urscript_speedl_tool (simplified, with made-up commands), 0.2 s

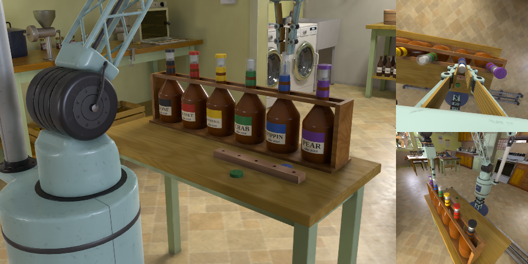R 303 195 1502, 0 100 0, 74 0 -67, 23. Camera 586, -1 32 95, 100 3 0

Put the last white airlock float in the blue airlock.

speedl(in_tool([0.000, 0.000, 0.041, 0.00, 0.00, 0.00]), a=5)
rq_move(225)
